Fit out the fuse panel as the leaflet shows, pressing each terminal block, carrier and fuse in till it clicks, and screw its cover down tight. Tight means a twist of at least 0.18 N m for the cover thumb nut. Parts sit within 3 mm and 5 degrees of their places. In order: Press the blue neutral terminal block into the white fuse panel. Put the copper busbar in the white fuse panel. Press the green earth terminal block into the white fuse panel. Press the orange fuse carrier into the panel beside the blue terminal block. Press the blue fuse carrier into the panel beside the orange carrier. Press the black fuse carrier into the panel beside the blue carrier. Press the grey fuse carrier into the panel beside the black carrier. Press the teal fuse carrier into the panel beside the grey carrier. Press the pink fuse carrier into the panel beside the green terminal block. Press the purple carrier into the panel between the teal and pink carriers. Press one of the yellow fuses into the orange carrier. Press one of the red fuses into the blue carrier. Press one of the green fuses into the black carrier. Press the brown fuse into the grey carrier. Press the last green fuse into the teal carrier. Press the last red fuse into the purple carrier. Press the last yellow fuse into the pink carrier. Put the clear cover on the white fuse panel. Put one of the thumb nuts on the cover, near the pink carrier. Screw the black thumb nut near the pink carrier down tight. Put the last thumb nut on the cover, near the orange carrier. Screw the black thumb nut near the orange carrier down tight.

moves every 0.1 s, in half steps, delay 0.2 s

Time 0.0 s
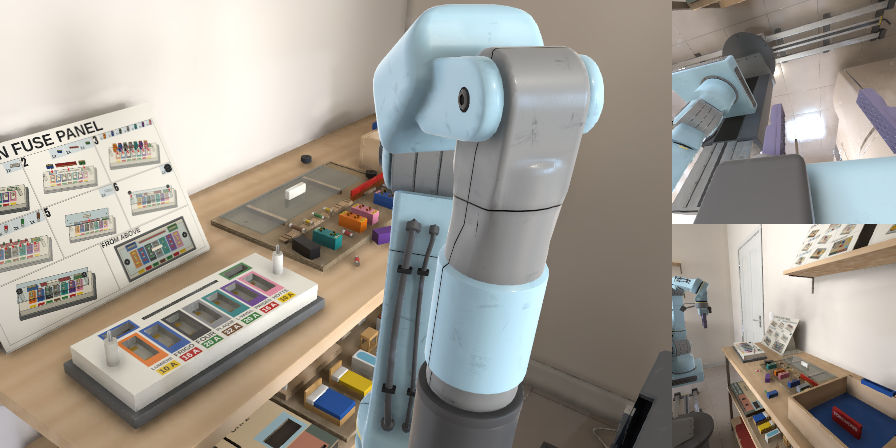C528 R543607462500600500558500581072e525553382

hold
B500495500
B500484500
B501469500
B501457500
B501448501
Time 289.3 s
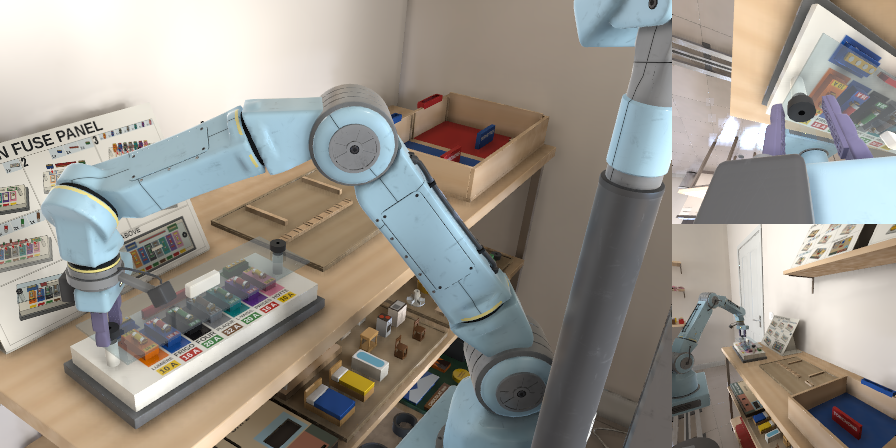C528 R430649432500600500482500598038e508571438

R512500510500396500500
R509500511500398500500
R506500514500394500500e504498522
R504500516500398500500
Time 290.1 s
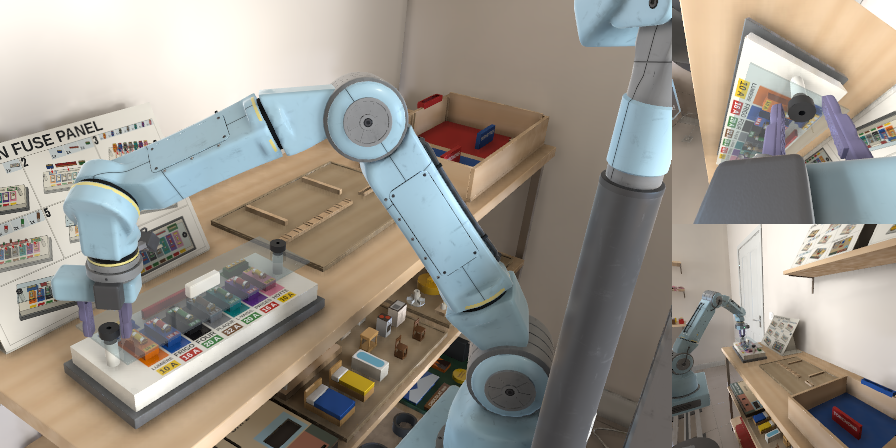C528 R434649437500600500402500479038e510571450

R490502512500396500500
R487500509500398500500
R488500505500422500500
R492500498500462500500
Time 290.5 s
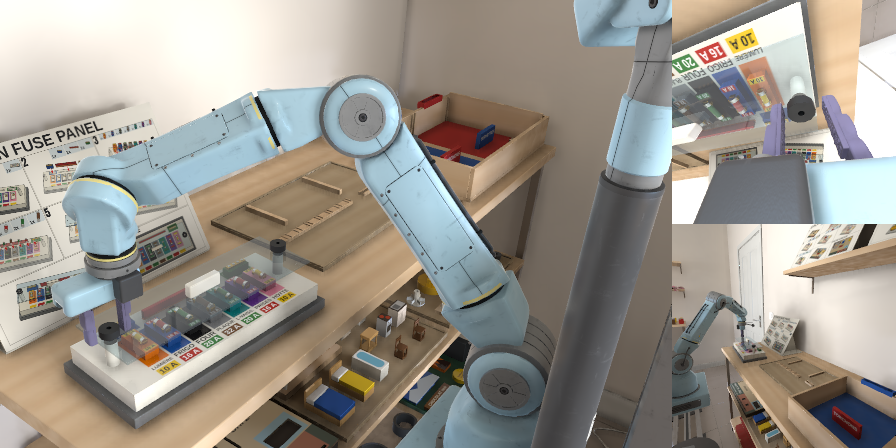C528 R432649440500600501446501416038e509574456

R498500493500490500462
hold
hold
hold
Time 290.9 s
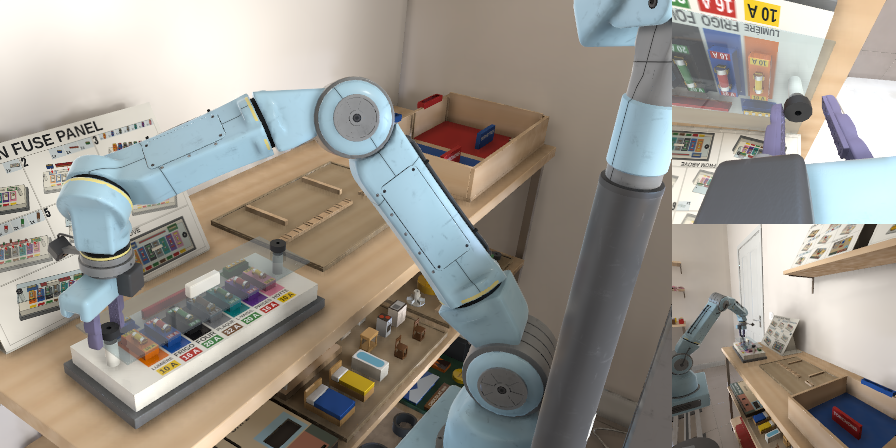C528 R431649439500600501471500404037e508574457

hold
hold
hold
hold
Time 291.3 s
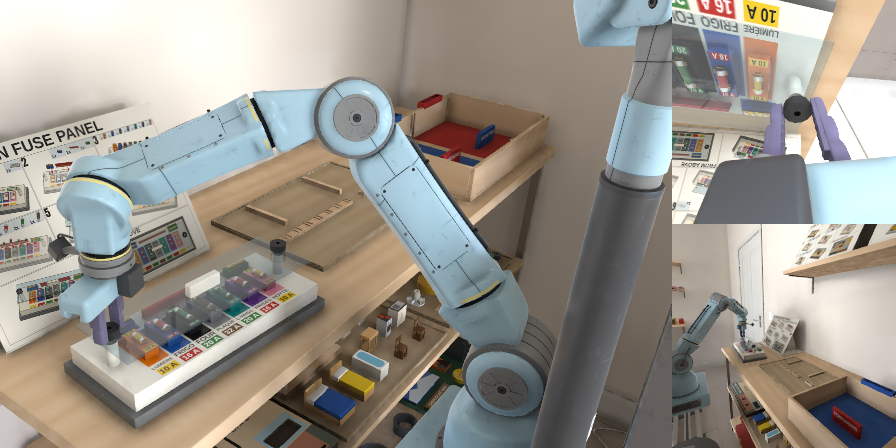C528 R431649439500600500471500404026e508574457

R505500497500544500500
R508500494500588500500
R508500492500604500500
R507500490500604500500
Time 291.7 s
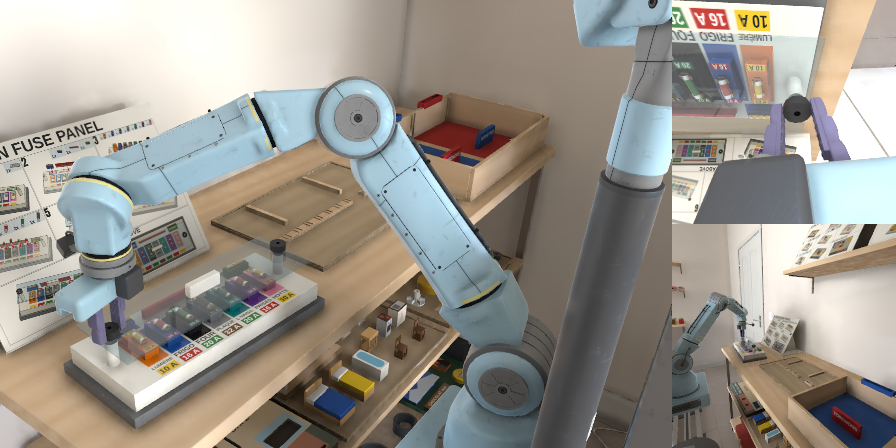C528 R432649439500600501441501419026e508573455

R505500489499604502500
R503500488499604502500
R501500488499604502500
R497500489499602502500
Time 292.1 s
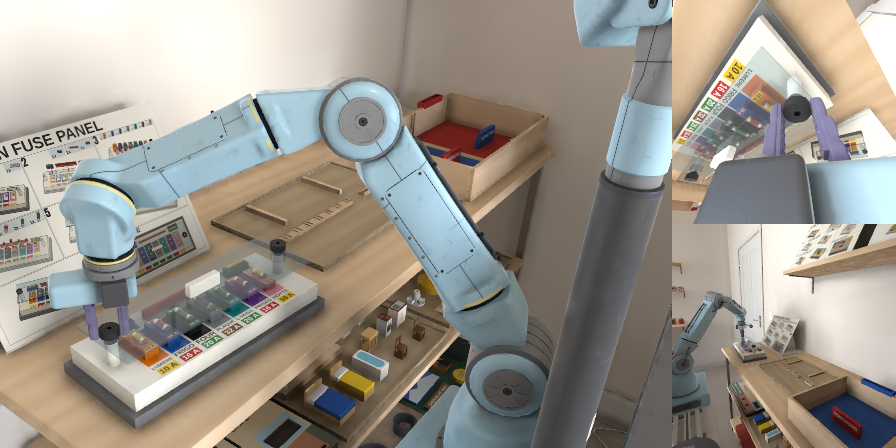C528 R433649437501600500401501485026e510571449

R497500489499602502500
R494500490499602502500
R492500492499604502500
R490500493500608500500
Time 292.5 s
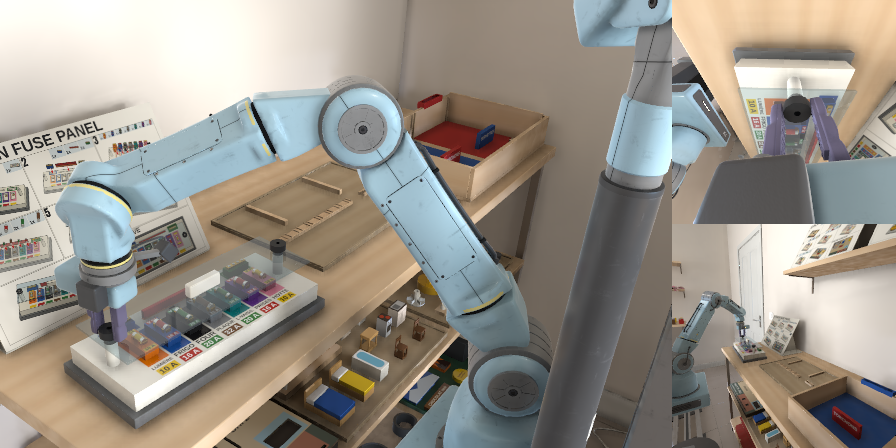C528 R432649434501600500419501559026e509571443

R489500495500610500500
R488500497500610500500
R487500501500610500500
R489500503500608500500
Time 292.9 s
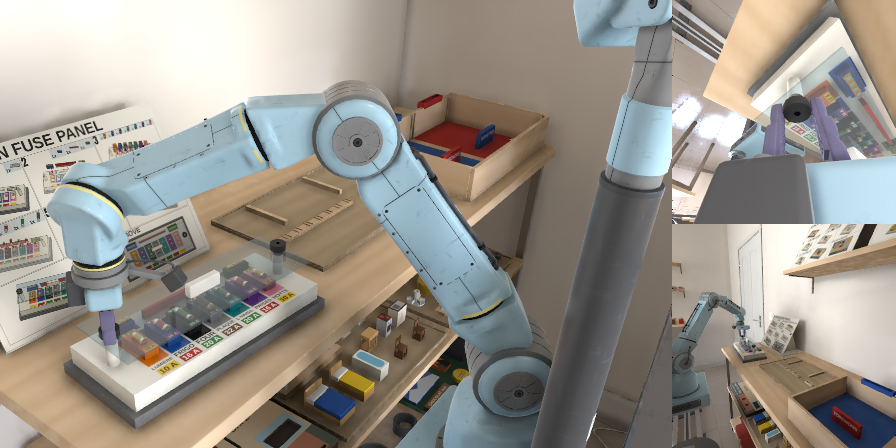C528 R430649433501600499479501598026e508571439

R490500506500606500500
R490500507500610500500
R491500510500612500500e492508469
R495500511500614500500
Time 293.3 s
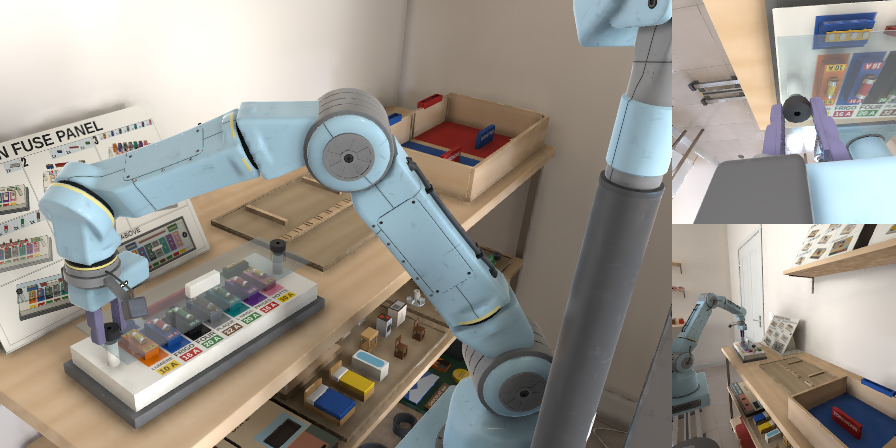C528 R427649434500600500566500575026e506573432

R497500512500612500500
R499502512500612500500
R503502513500614500500
R505502512500612500500
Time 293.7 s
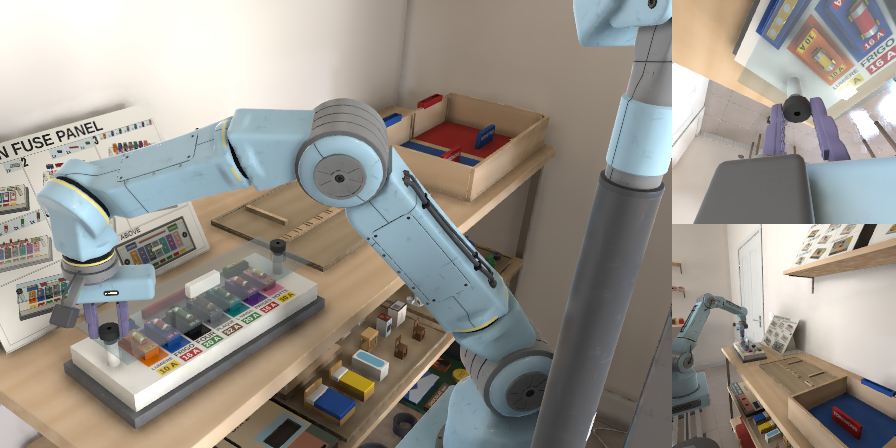C528 R426649436500600500600500497026e505575426

R507502510500616500500
R510502509498614499500
R510502507498616499500
R513502504498614499500
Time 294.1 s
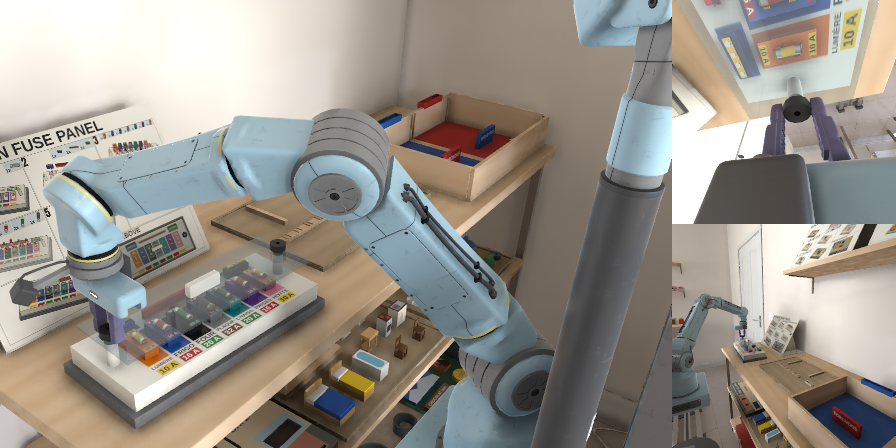C528 R428649439500600500563501422026e505576420

R514502502498614499500
R513502497499612498500e498516454
R514502496499614498500
R507502496500578500500
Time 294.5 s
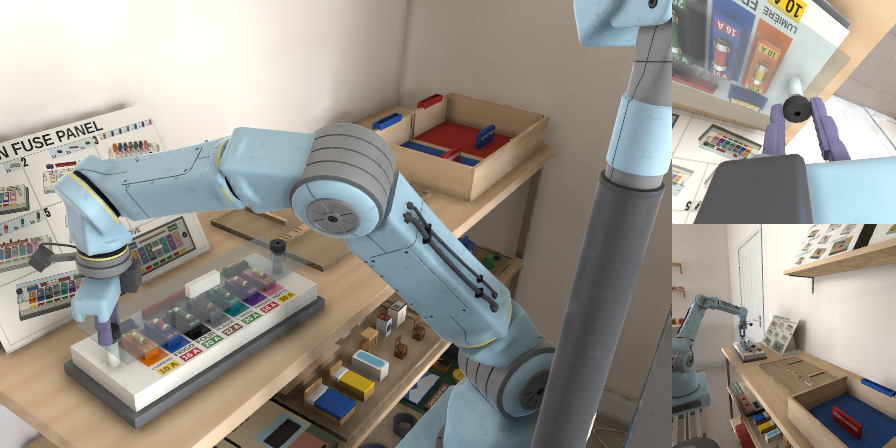C528 R430649439500600501480501402026e505578411

R503502497500534500500
hold
hold
R500502500500500500511
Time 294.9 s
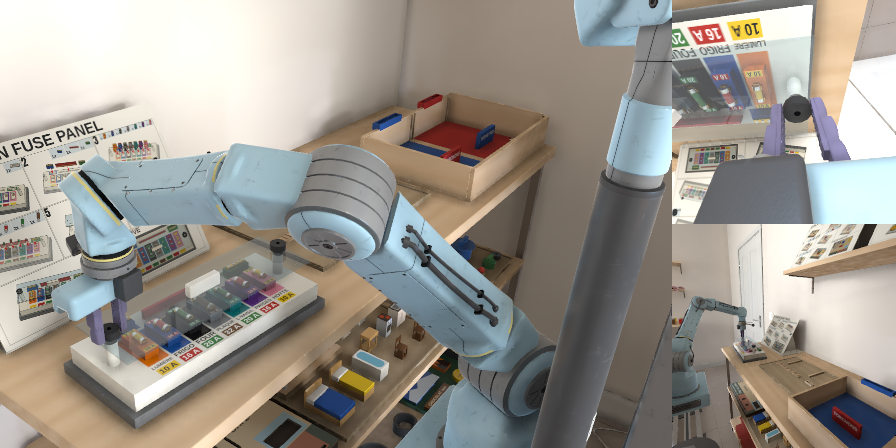C528 R431649439500600501447500415026e505580406

hold
hold
hold
hold
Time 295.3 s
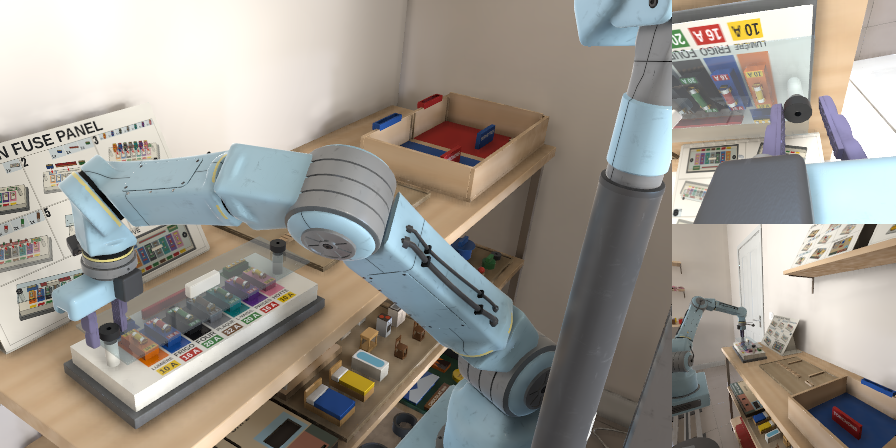C528 R432649439500600501447500415038e505580407

R501502502
R500502506500484500500
R495500509500442500500
R488498507500406500500
R484498504500390500500
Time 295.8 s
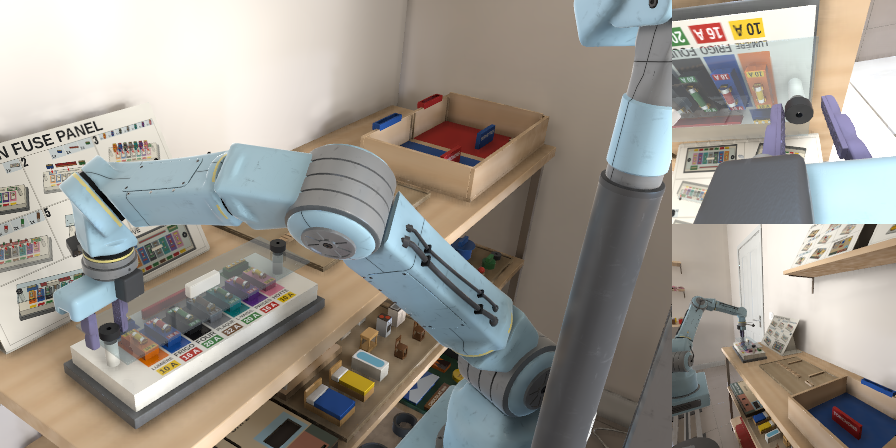C528 R432649440500600501456501410038e505579409

R484500500500386500500
R483498495500386500500
R486498492500390500500
R487500488500386500500
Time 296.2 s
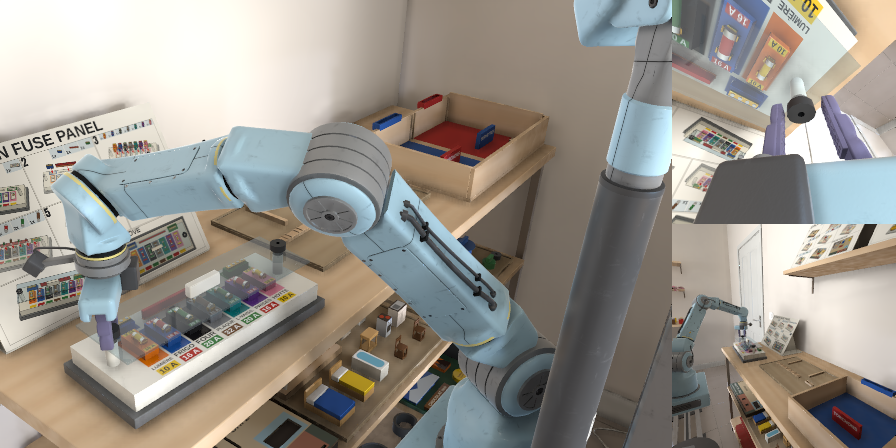C528 R429649440500600501528501404038e504577416

R491500487500388500500
R494500486500388500500
R496500484500388500500
R500500484500388500500
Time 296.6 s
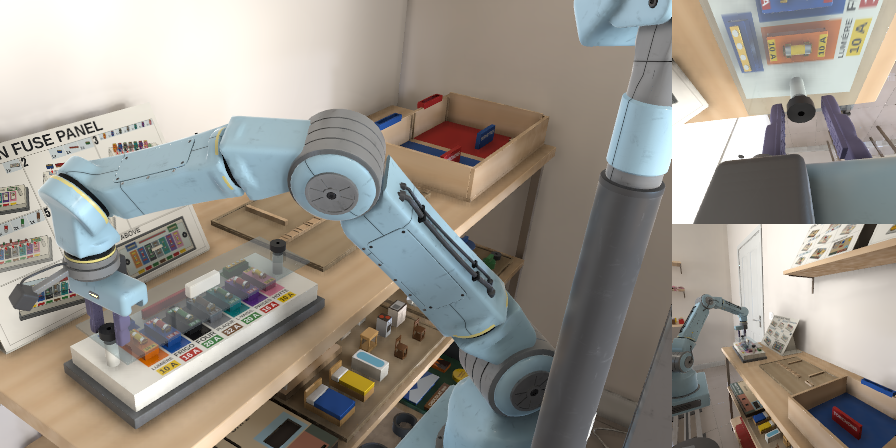C528 R426649437500600500594500467038e504576425

R505500483500388500500
R508500486500388500500
R510500486500388500500
R512500489500388500500
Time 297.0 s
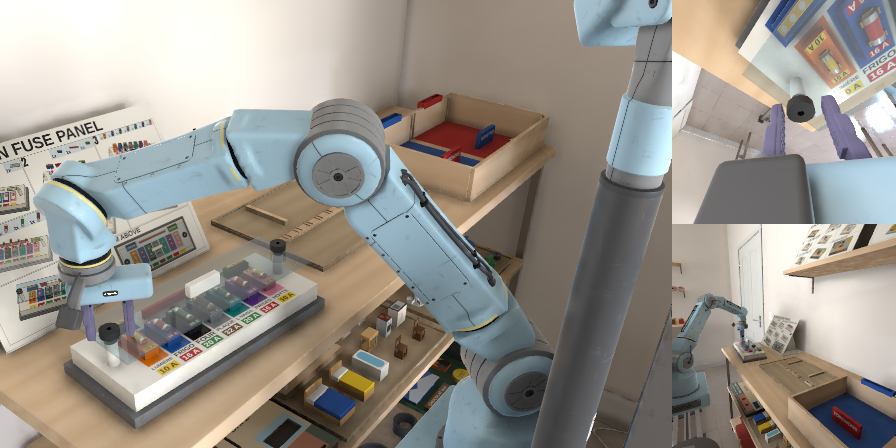C528 R426649434500600500592500540038e505575429

R515500492500388500500
R516500496500386500500
R516498500500390500500
R516500502502390501500
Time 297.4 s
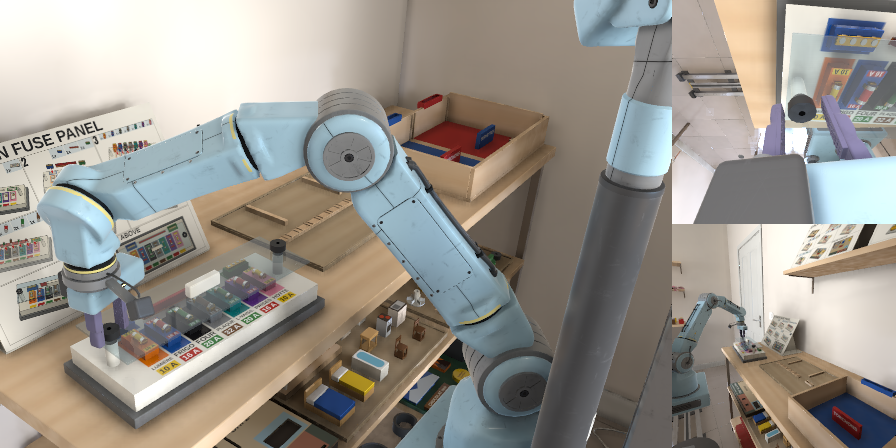C528 R429649432500600499519501598038e507572436

R515500504502392501500
R514500508500394500500
R511500512500394500500
R509500513500396500500
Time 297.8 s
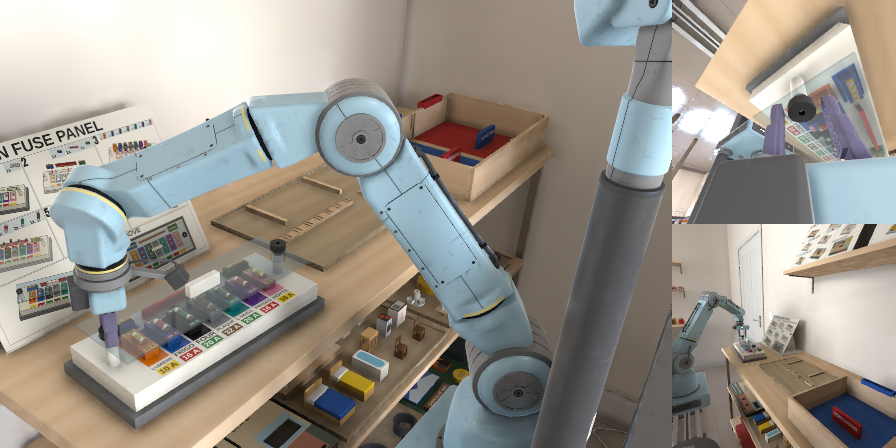C528 R432649432500600500440500580038e510570442

R506500514501398498500
R502502515501400498500
R500500515500398500500
R498500516500398500500
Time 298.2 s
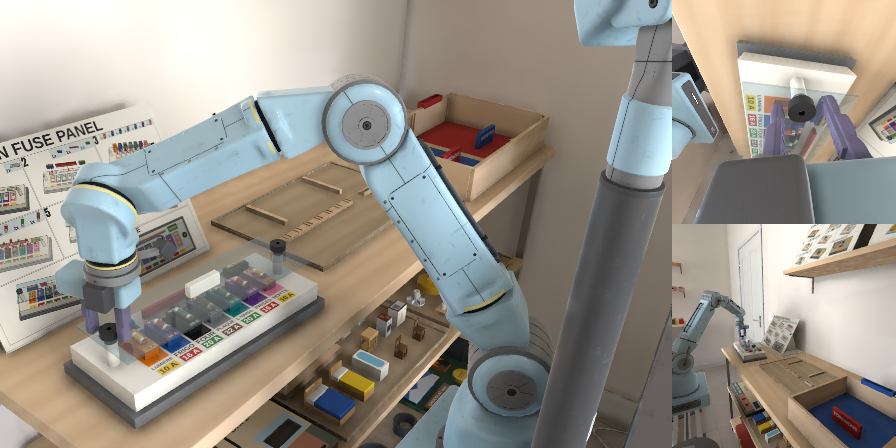C528 R434649435501600500401501513038e510571448

R494500515500398500500
R490500512500400500500
R490500512500398500500
R489500509500410500500
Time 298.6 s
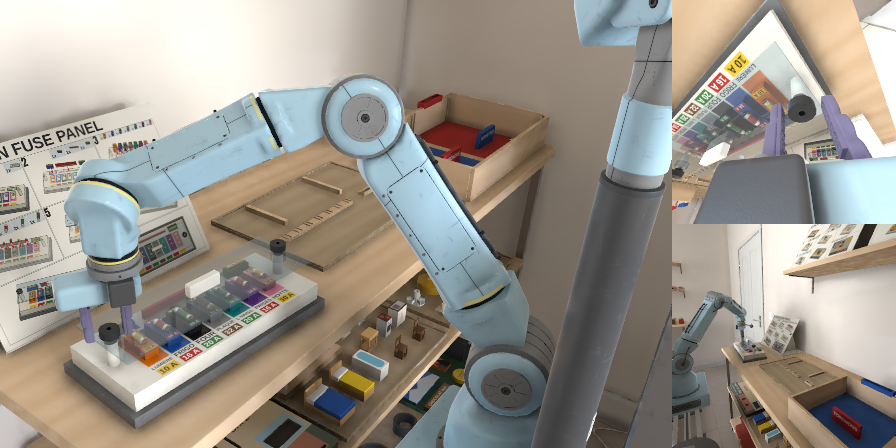C528 R433649439500600501420500439038e509572454

R492502500501450498500
R496500493501484498462
R498498493500498500500
hold
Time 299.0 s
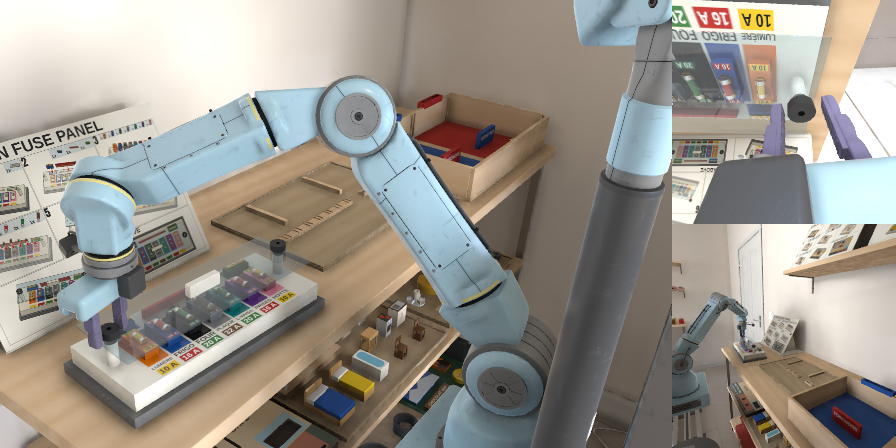C528 R431649440500600501461501408037e508574457

hold
hold
hold
hold
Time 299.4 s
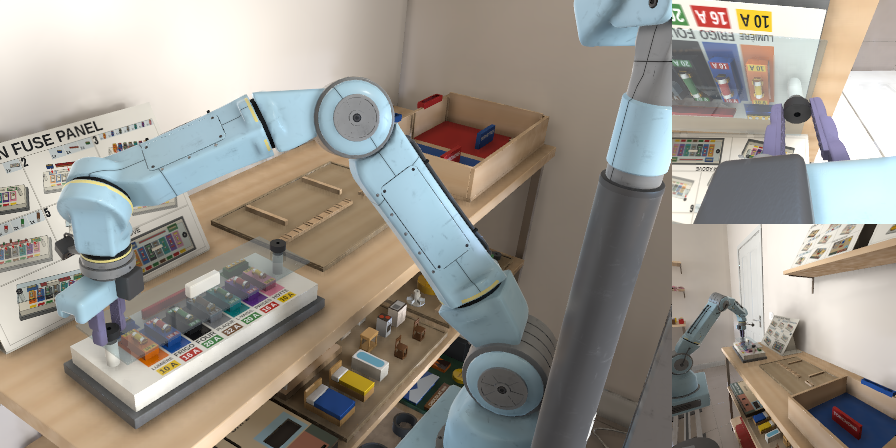C528 R431649439500600501461501408026e508574457

hold
R503500497500544500500
R508500494499588502500
R507500491499602502500
R505500491499600502500
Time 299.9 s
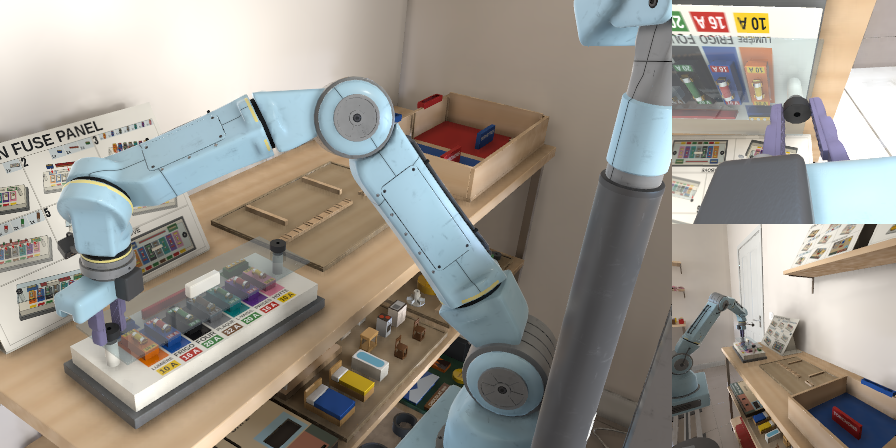C528 R432649439500600501441501419026e508573455

R503500490499602502500
R501500490499602502500
R499500489499602502500
R497500489499606502500
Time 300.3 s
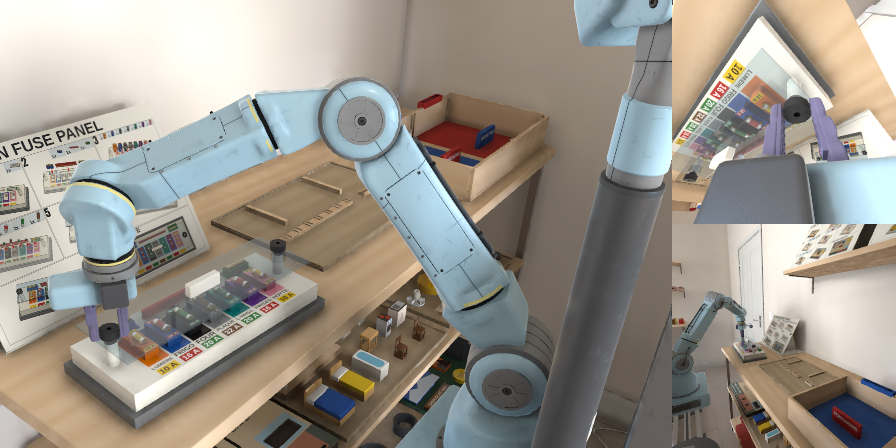C528 R433649436501600500401501484026e509572449

R496500491499606502500
R494500492500606500500
R492500492500610500500e496502463
R491500493500610500500
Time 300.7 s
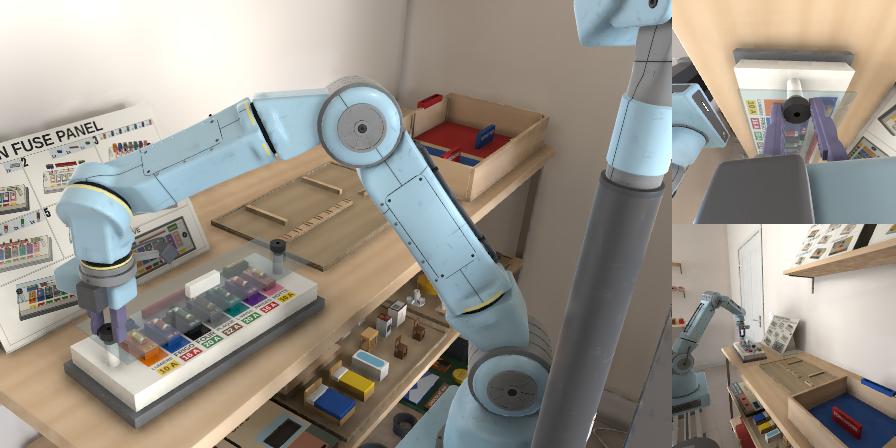C528 R432649434500600499419501559026e509571443

R491500495500608500500
R490500499500608500500
R489500501501608498500
R489500503501612498500
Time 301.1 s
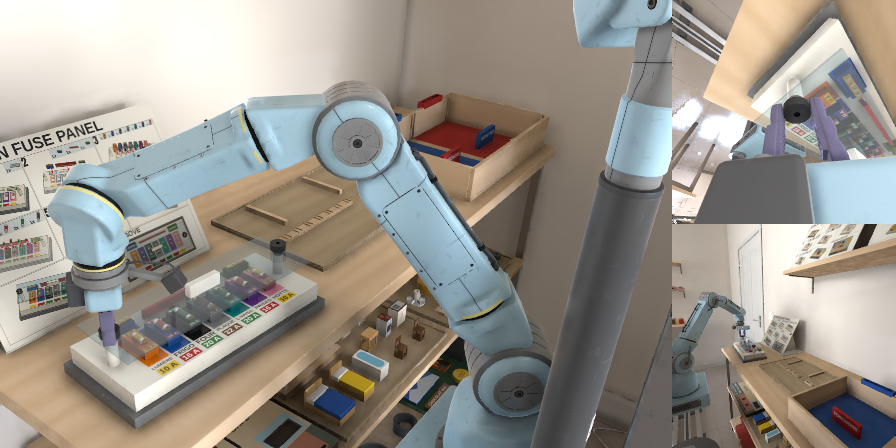C528 R430649433500600500488500599026e508572436

R490500506500610500500
R492500508500612500500
R493500509500614500500
R495500511500614500500
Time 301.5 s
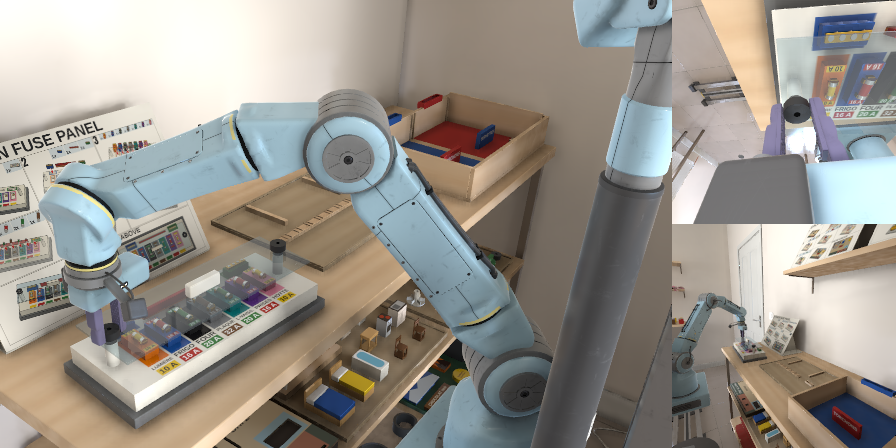C528 R427649434500600500566500575026e506574431

R497500512498610499500
R501500511498612499500
R503502511500610500500
R506502510500612500500
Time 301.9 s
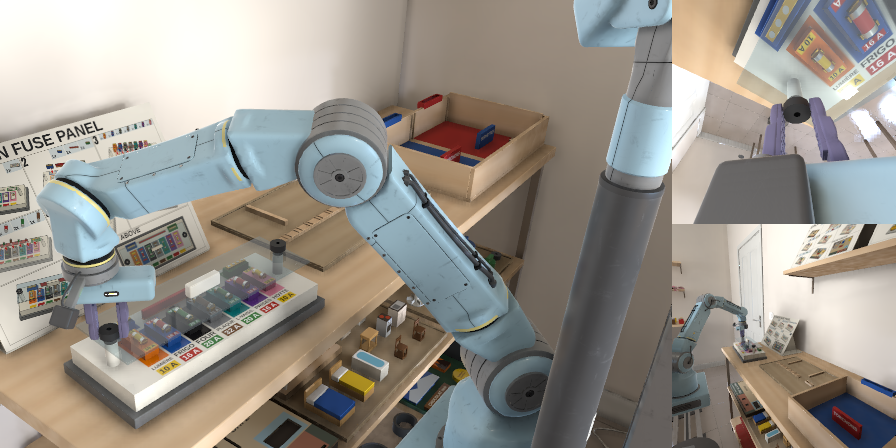C528 R426649436500600500600500498026e505575426

R508502508500612500500
R509502507500612500500e498508462
R509502505498610499500e499510460
R510502503498594499500
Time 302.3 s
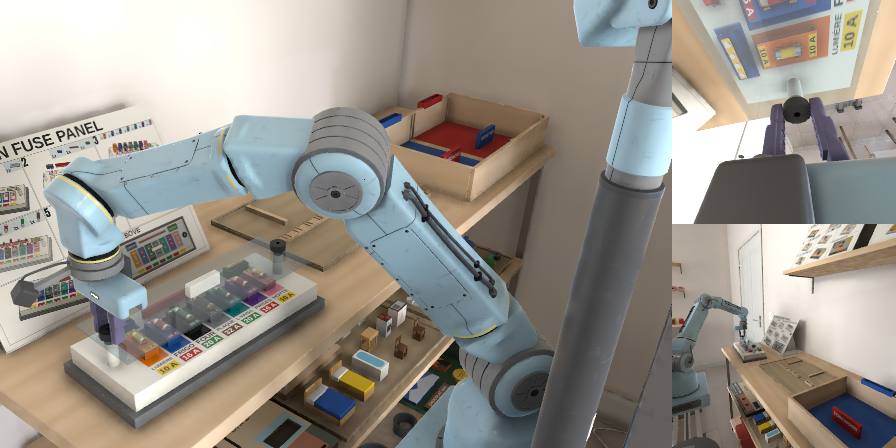C528 R428649439500600500564501423026e505576419

R508502502500576500500
R506502500500560500500
R504502499500548500500
R504502499498538499500
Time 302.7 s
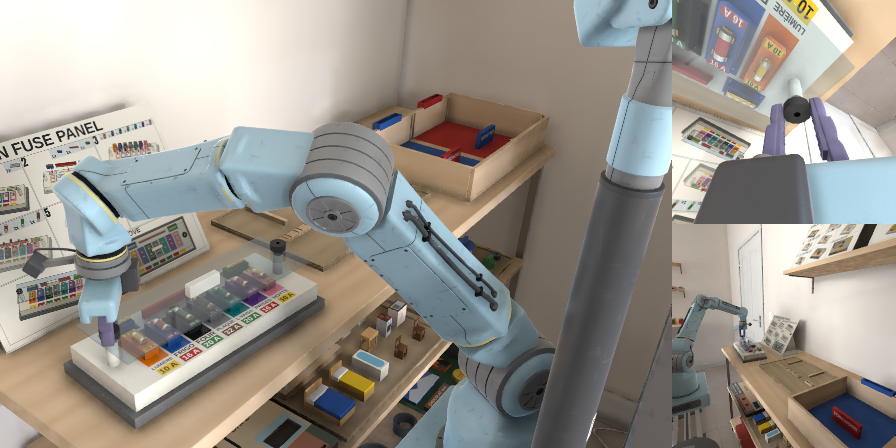C528 R429649439500600500511500401026e505577414

R502502499499530498500
R502502499501518498500
hold
R501502498500502500500
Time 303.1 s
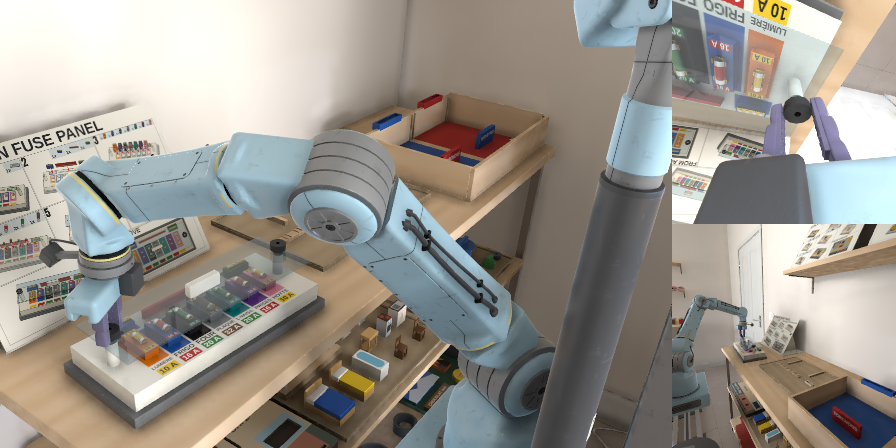C528 R430649439500600500481500402027e505578411

R501502498500502500500
hold
R501502498500506500500
R502502499500528500500
R505502497500548500500
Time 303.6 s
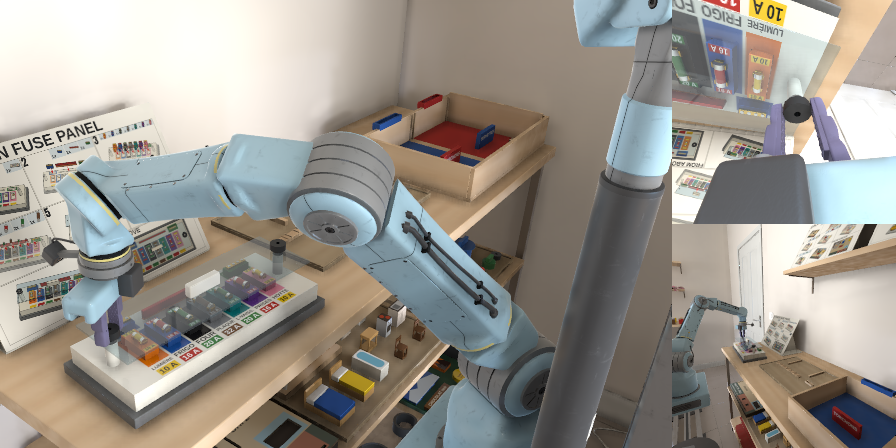C528 R430649439500600500478500402026e505578411

R505502497500536500500
hold
hold
hold
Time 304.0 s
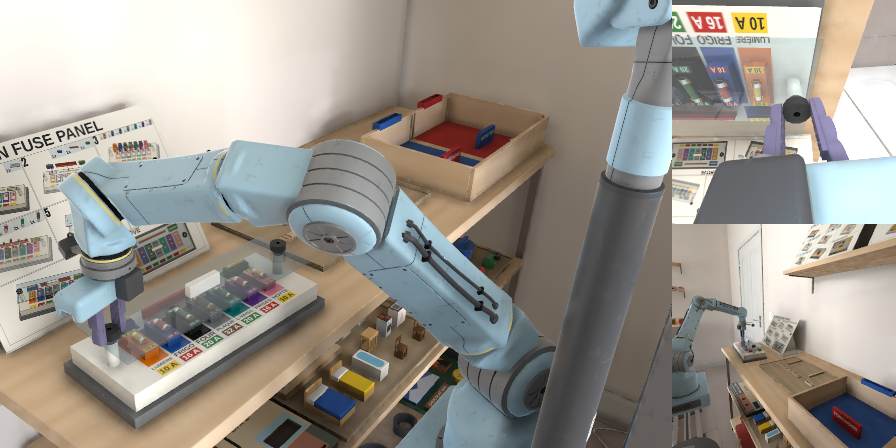C528 R431649439500600500456500410025e505579408

R500502500500500500513
hold
hold
hold
hold
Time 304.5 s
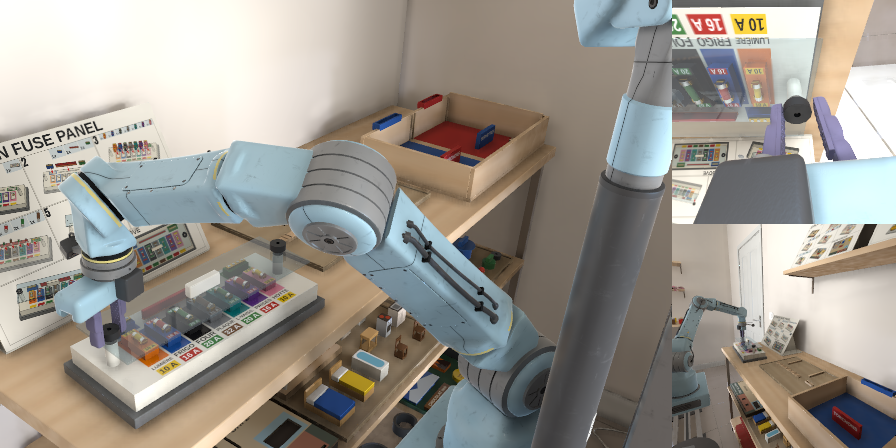C528 R431650439500600500456500410038e505579408

hold
R501486502
R504470507
R510440507
R516420502501500498534
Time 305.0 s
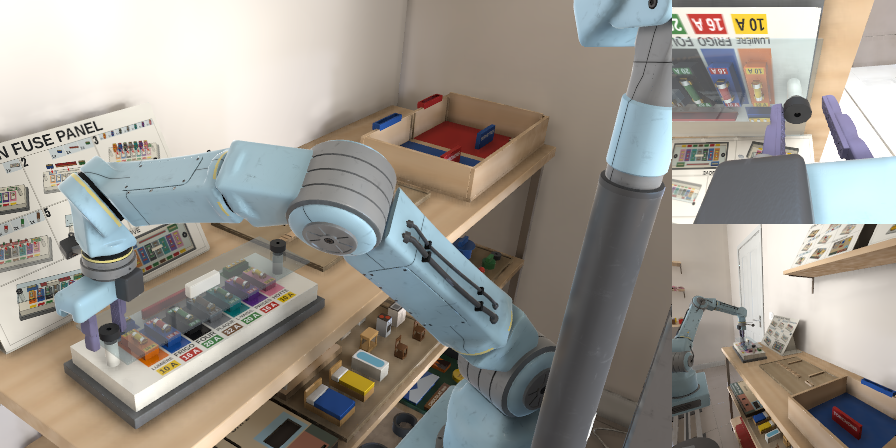C528 R431648439500600500456500410038e506578409

R531412500
R542414499500500500500
R540434499
R527456499
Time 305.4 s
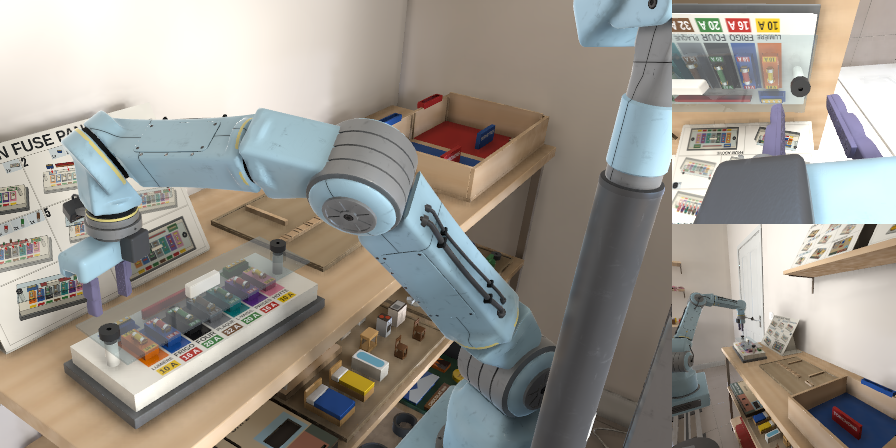C528 R437630440500600501456501410054e515571412

R513480499
R504492499
R500500500
hold
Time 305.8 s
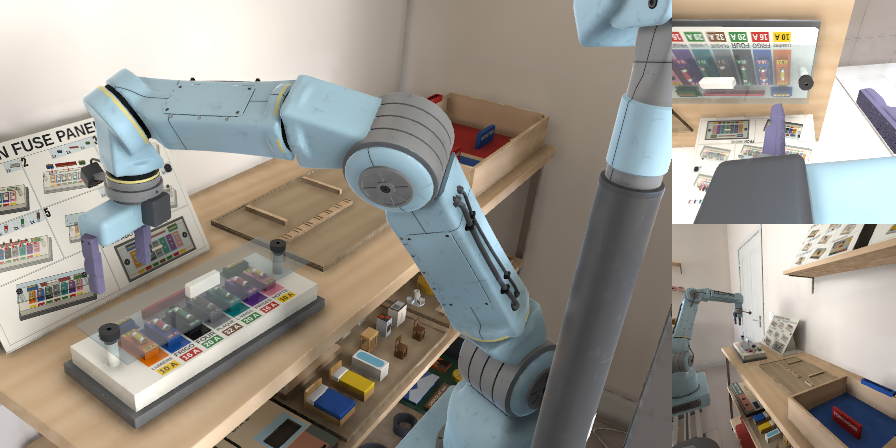C528 R442622440500600500456500410072e519568413

hold
hold
hold
hold
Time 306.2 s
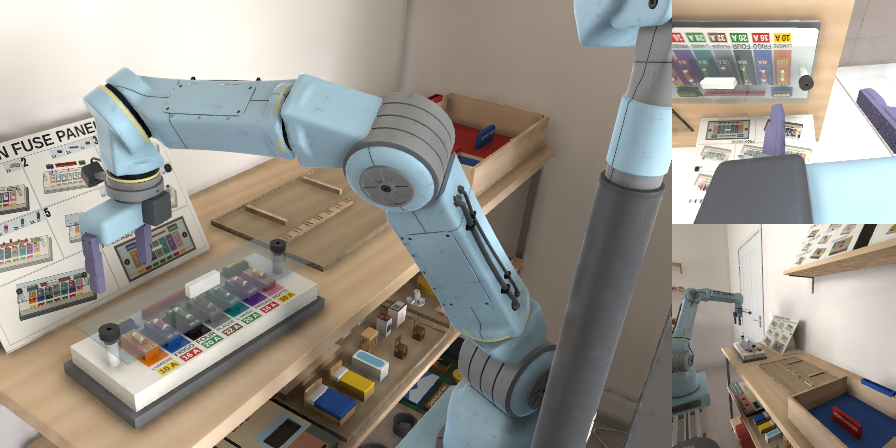C528 R442622440500600500456500410072e519568413

hold
hold
hold
hold
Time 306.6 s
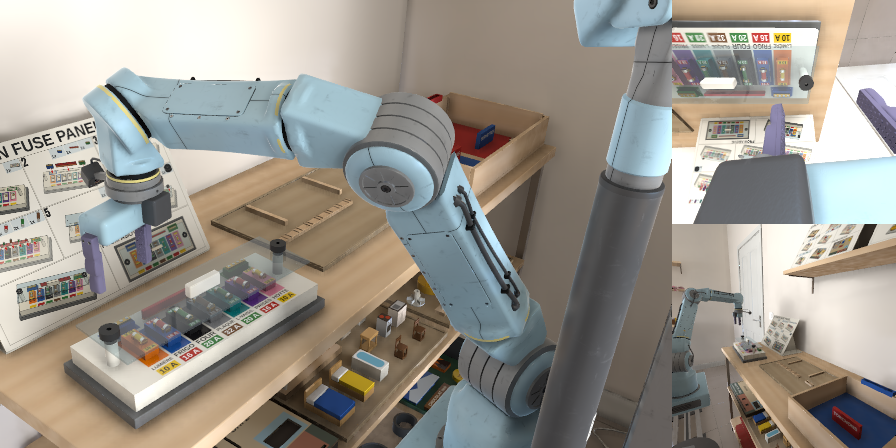C528 R442622440500600500456500410072e519568413

done
